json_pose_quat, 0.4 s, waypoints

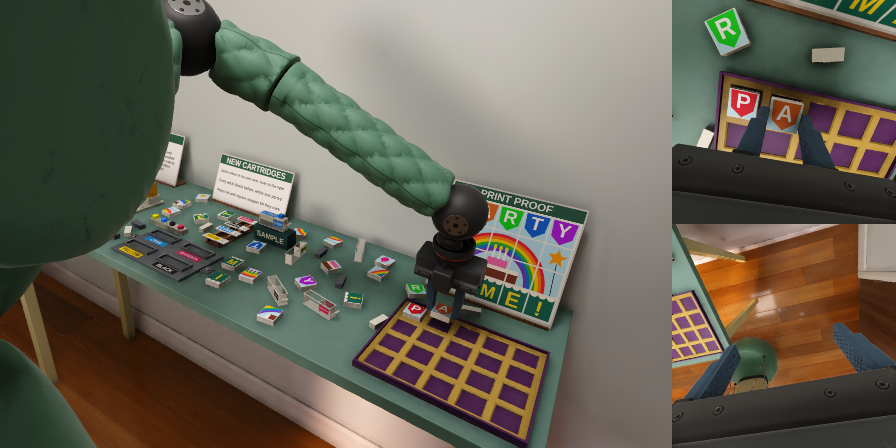R 697 -508 293, 0 0 -100, 0 -100 0, 110. L 741 -62 46, 17 1 -98, 0 -100 -1, 35. Base. Camera 56 -213 511, 79 45 -42, 52 -85 7
{"right": {"position": [0.697, -0.508, 0.293], "rotation": [0.002, -1.000, 0.000, 0.001], "gripper": 0.110}, "left": {"position": [0.741, -0.062, 0.046], "rotation": [0.003, -0.996, 0.002, -0.087], "gripper": 0.035}, "base": [0.000, 0.000, 0.000]}

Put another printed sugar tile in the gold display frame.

{"right": {"position": [0.697, -0.507, 0.294]}, "left": {"position": [0.742, -0.062, 0.037], "rotation": [0.002, -0.996, 0.001, -0.086], "gripper": 0.031}, "base": [0.000, 0.000, -0.001]}
